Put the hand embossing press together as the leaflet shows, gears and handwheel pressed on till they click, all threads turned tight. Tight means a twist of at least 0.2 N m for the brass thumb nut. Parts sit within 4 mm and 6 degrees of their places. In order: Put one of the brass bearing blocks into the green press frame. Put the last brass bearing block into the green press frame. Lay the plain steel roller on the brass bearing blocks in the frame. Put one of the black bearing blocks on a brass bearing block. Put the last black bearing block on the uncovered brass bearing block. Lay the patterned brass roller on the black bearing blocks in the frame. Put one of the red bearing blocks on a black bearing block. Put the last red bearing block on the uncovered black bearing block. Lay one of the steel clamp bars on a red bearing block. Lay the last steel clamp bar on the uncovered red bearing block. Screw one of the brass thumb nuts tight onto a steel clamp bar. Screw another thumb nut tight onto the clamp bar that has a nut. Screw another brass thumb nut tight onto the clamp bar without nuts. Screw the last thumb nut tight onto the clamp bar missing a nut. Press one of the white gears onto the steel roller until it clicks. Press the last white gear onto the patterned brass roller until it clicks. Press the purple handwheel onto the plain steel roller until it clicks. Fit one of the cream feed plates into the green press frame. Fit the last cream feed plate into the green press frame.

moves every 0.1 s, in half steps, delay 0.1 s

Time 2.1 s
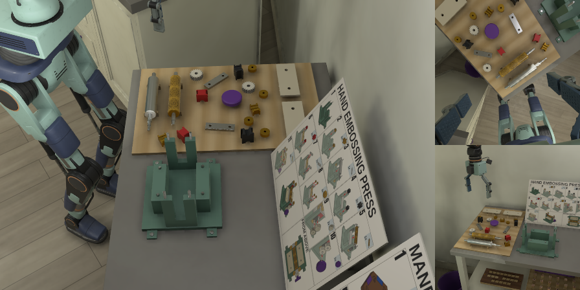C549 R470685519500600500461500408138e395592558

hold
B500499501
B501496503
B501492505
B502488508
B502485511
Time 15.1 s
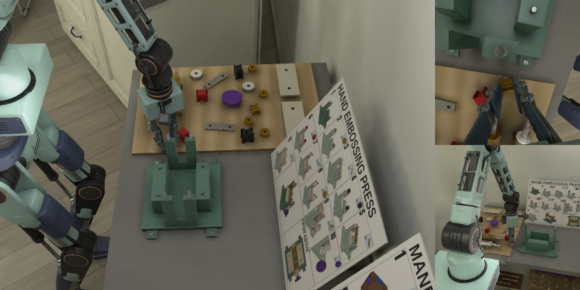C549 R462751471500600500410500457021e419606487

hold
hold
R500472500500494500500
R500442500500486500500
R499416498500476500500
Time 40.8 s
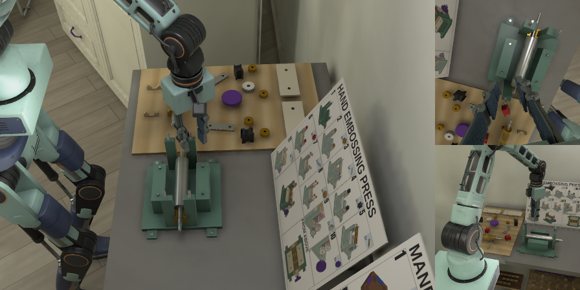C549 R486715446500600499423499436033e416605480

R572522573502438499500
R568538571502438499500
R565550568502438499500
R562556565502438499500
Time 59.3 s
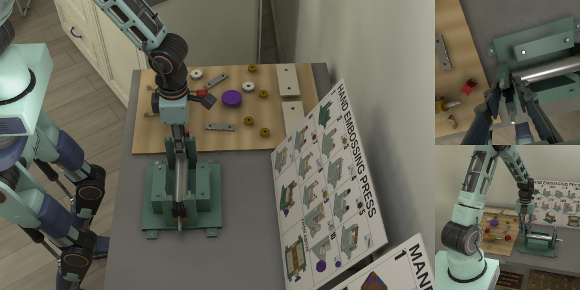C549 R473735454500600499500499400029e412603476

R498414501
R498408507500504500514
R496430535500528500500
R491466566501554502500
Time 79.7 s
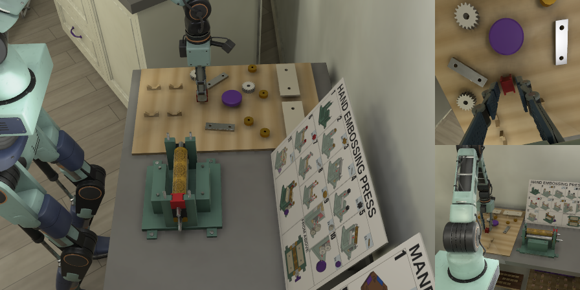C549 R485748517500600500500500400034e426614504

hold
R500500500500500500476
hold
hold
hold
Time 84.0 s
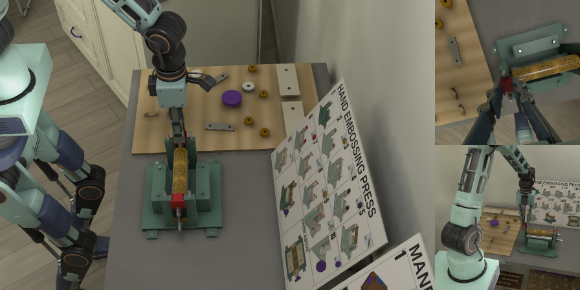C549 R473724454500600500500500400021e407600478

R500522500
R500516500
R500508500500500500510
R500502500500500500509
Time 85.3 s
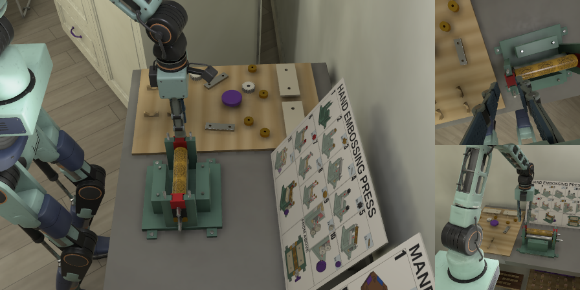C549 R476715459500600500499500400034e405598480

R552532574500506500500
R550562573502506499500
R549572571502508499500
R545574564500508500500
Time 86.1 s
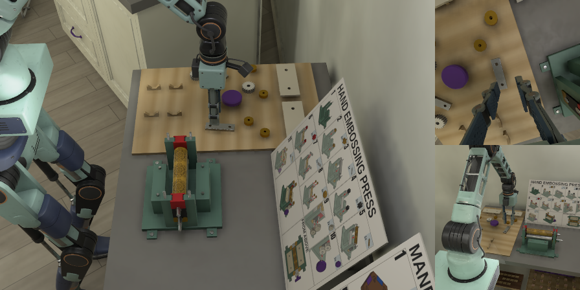C549 R495741486499600499489499401034e428615490

R512536516502502499500
R505522506
hold
hold
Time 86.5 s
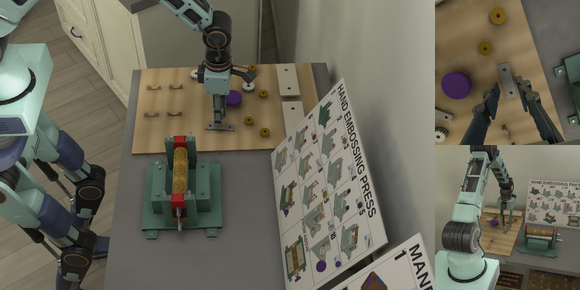C549 R497746488500600500488500401034e431618491

hold
R500508500
R497516500
R497522500
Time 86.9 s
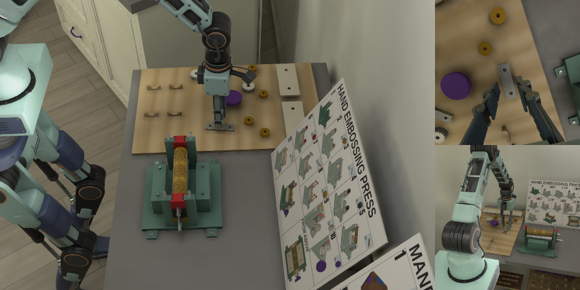C549 R497748488500600500488500401034e432619491

R500524500
R500518500
R500510500
R500504500
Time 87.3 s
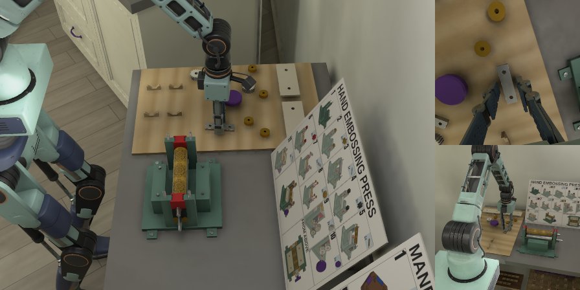C549 R497752488500600500488500401034e433621491

hold
R500500500500502500476
hold
hold
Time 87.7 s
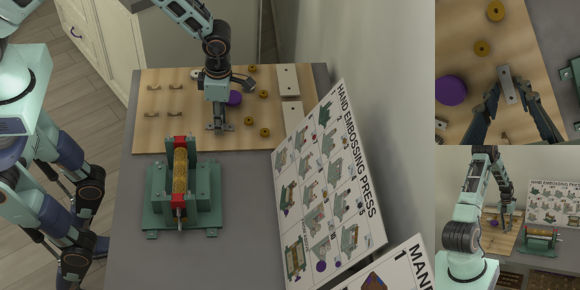C549 R497752488500600500487500401028e434621491

hold
hold
hold
hold
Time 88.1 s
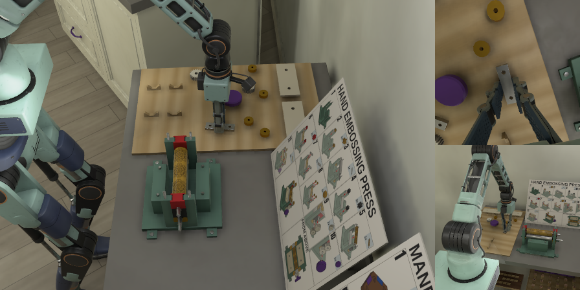C549 R497752488500600500487500401021e433621491

hold
R499474496500498500500
R497444487
R491424468500498500500
R486416451500496500500
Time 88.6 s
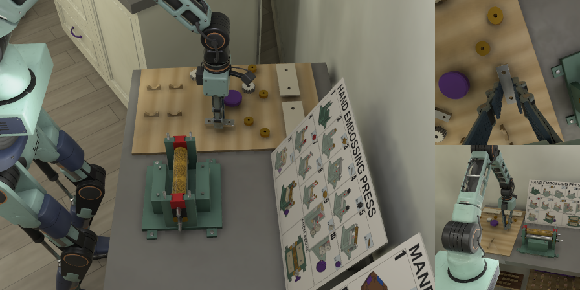C549 R496742485500600500488500401021e429615489

R481416439500496500500
R479420433500496500500
R479426428498496501500
R478432423498496501500
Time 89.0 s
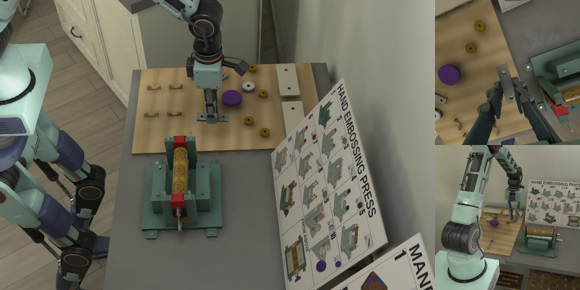C549 R491724470501600500492500400021e418606483

R474444416500496500500
R473458409500496500500
R471472403500496500500
R471484400498496501500
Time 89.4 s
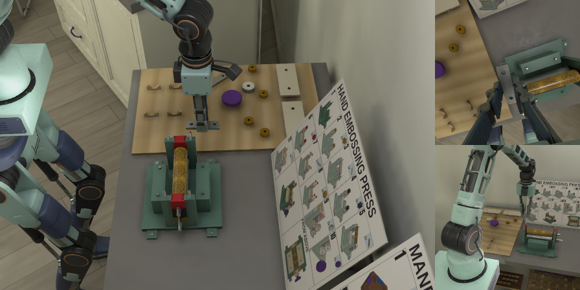C549 R485715451501600500495500400021e412602476

R470492399498496501500
R470496399500496500500
R471496403500496500500
R471498406497496500500
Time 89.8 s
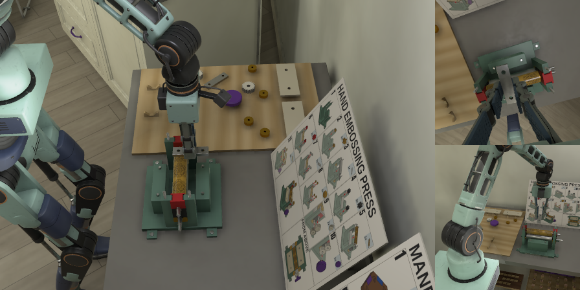C549 R478713429500600500498500400021e410603468

R476502418497496500500
R478506429
R485514449500498500500
R491520468
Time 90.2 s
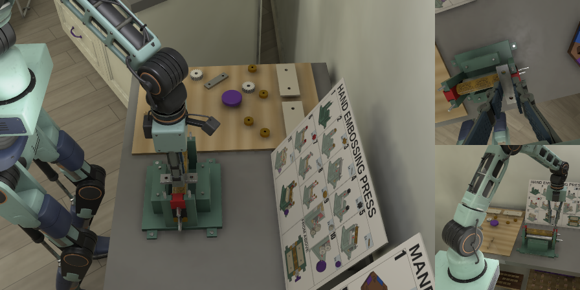C549 R473715413500600500500500400021e410606461

R497512487
R499504496
hold
hold
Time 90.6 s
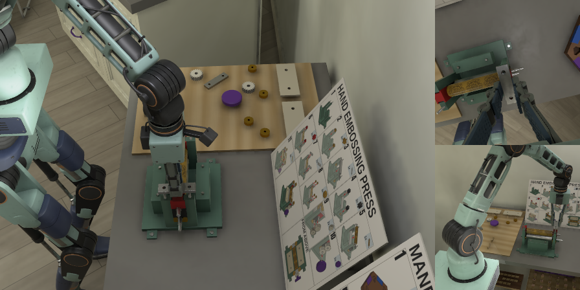C549 R473717411500600499500499400021e411607460

R497502500501500502500
R497504500
R499504498503500500500
R500504500
R500510500
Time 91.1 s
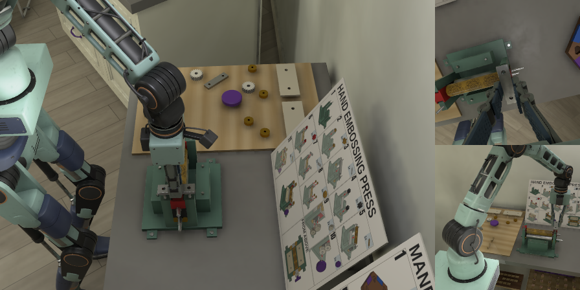C549 R472718411500600501500501400021e411608459

R500514500
R500510500
hold
hold
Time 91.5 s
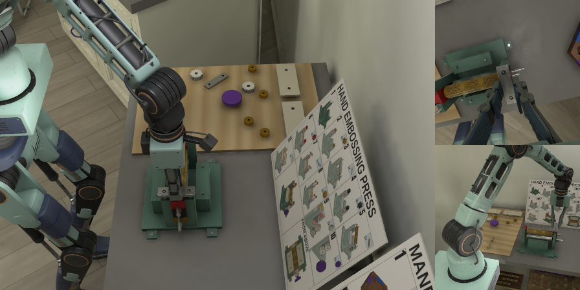C549 R472720411500600501500501400021e412608458

R500514500
R500526500
R500522500
R500510500500500500510
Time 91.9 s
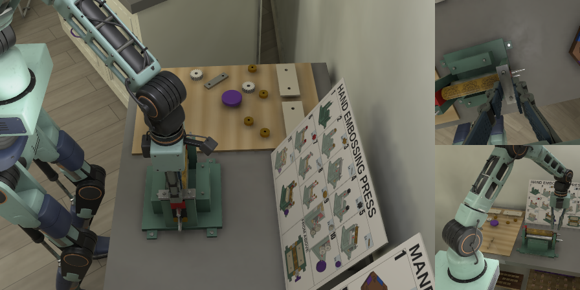C549 R472724411500600501500501400021e413609457

R498502501500500500509
hold
R500500500
hold
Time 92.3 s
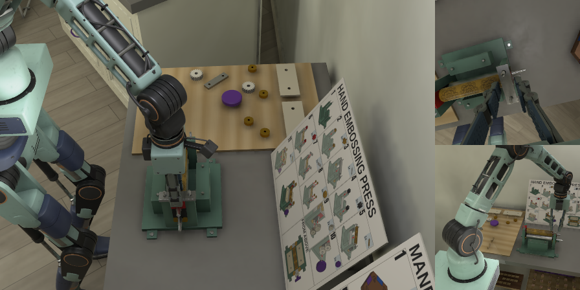C549 R472724411500600501500501400030e413610457

hold
R501470502
R502442509500498500504
R507440542500492500500
R512458577500486500500
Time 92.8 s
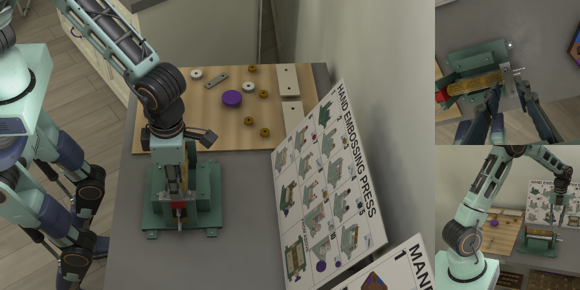C549 R473715415500600501503501400034e410606461

R517482599500484500500
R517500605500484500500
R518508609501484502500
R518508609500484500500
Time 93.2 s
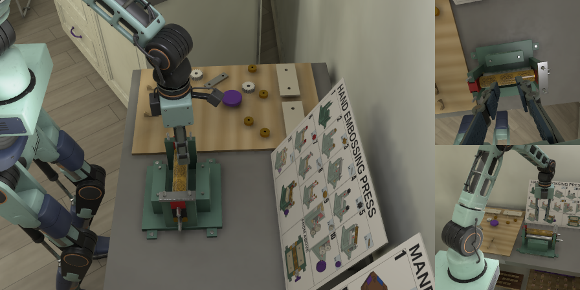C549 R477713438500600501515501401034e408601470

R518508606500484500500
R517510607500482500500
R518516606500482500500
R518520606501484502500
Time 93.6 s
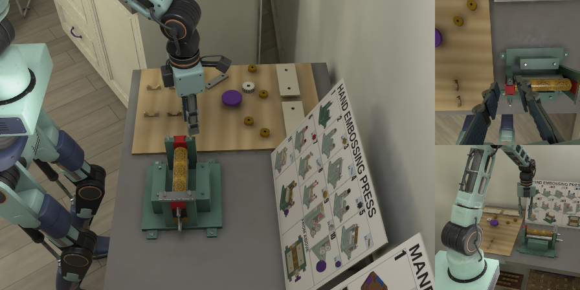C549 R481716461500600500528500404034e408600478

R518528606501484502500
R519532603502482499500
R516534603502482499500
R516536600500484500500
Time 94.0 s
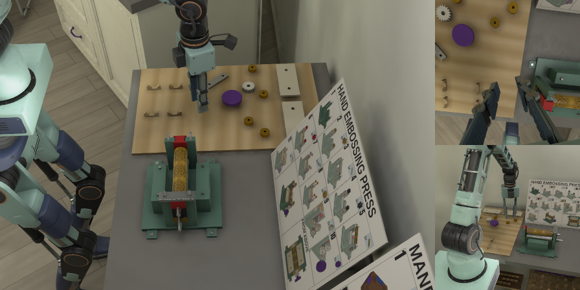C549 R485722484500600500540500408034e413602485

R517538602500484500500
R517538602502484499500
R517536599502484499500
R517536602502482499500
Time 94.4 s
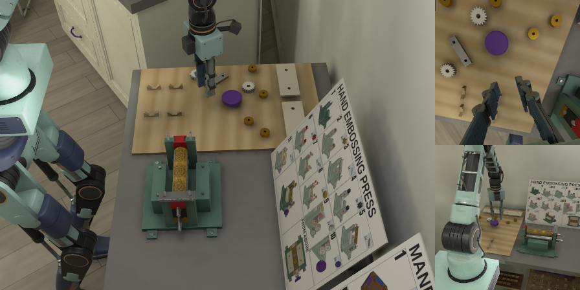C549 R489730506499600500551500414034e421608493

R517538602500482500500
R516538597500484500500
R513538584502486499500
R511538567500488497500
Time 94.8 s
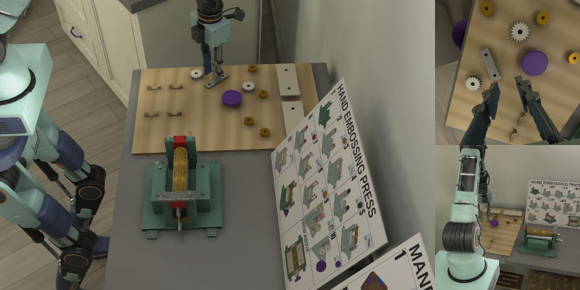C549 R493739527499600500561500421034e428616503

R508534549500490497500
R505530530502494499500
R502518511
R501506502
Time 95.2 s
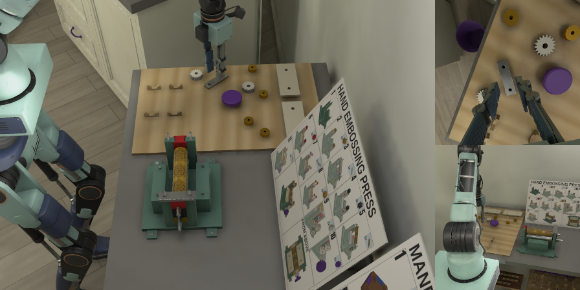C549 R494745535500600500565500424034e431621507

hold
R500500500500498500500
hold
hold
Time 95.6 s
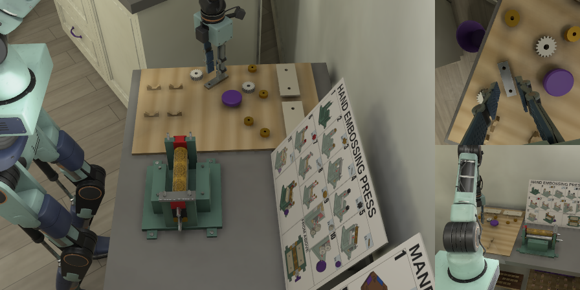C549 R494745535500600500566500425034e431621507

R501508502
R503516503
R504522502
R503522500
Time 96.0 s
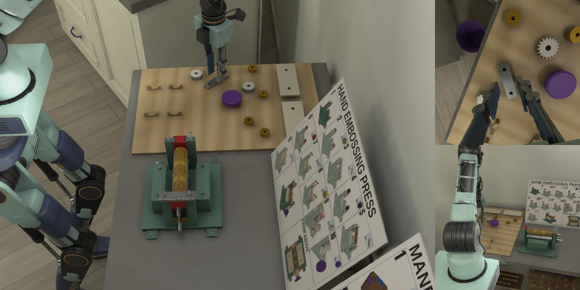C549 R495748535500600500566500425034e433623508

R500520500
R500514500
R500508500
R500506500
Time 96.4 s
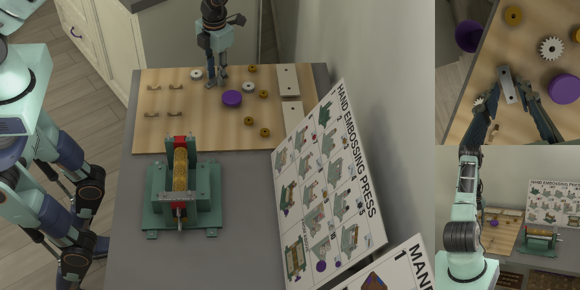C549 R495751535500600500566500425034e434624508

hold
hold
R500500500500500500476
hold
hold
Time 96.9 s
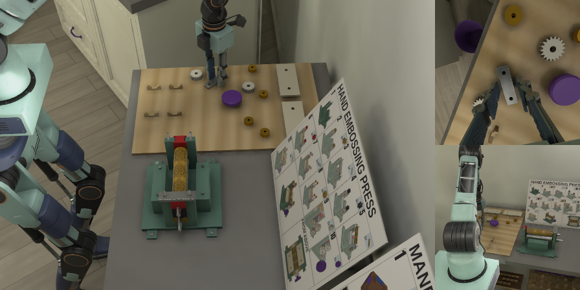C549 R495752535500600500566500425031e434625508

hold
hold
hold
hold
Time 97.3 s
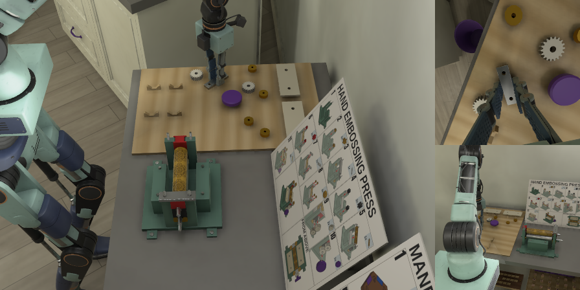C549 R495752535500600500566500425021e434625508

hold
R499472496500502500500
R496444490500504500500
R490430464500512500500
R483436435500518500500
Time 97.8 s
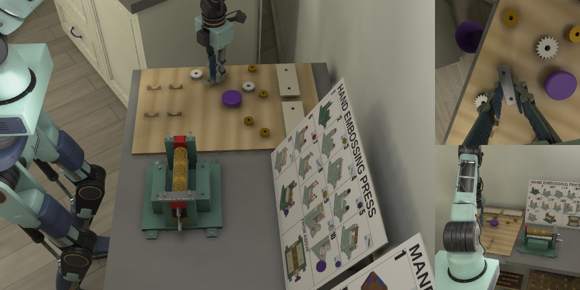C549 R494744533500600500564500423021e429618506

R477448416500522500500
R475458408498524501500
R475462408498522501500
R475464405500522503500
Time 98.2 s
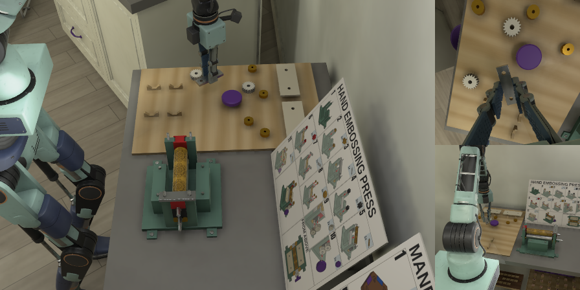C549 R489733514501600500550499413021e421608496

R475464405500524500500
R475464405500524500500
R475464405498522501500
R475464408498522501500
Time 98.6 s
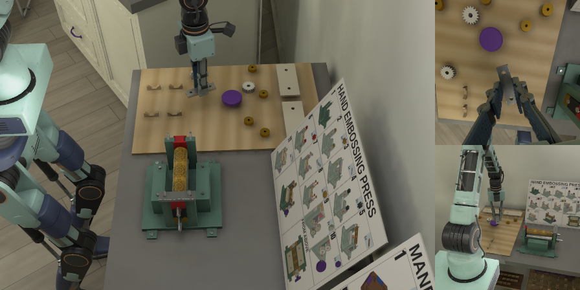C549 R483725493501600500534500406021e412601488

R475466408498522501500
R475464405500522500500
R474466403500522500500
R476470409498522501500
